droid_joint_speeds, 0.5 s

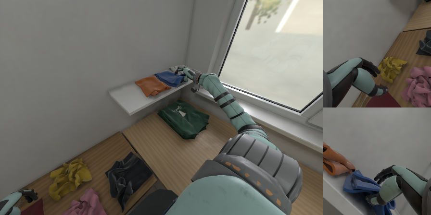R joints -4 58 30 102 87 -36 -6, 475 -539 1240, 76 3 -65, 65 3 76, 40, tips 12 13 104, 18 66 105, 3 66 105. L joints 81 82 -105 137 47 -58 102, 377 234 1052, 0 0 -100, -98 21 0, 36, tips 13 -15 105, 18 -64 105, 3 -64 105. Torso joints 391. Base. Head -40 40. Camera 64 -56 1532, 58 -49 -65, -64 -76 1

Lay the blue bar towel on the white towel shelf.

[-0.29, -0.04, 0.23, 0.19, 0.13, -0.03, -0.02, 0.50, 0.000, 0.000, 0.000, 0.000, 0.000, 0.000, 0.000, 0.000, 0.000, 0.00, 0.00, 0.00, 0.00, 0.00, 0.00, 0.00, 0.55, 0.000, 0.000, 0.000, 0.000, 0.000, 0.000, 0.000, 0.000, 0.000, 0.000, 0.000, 0.000, 0.000, 0.00, 0.00]
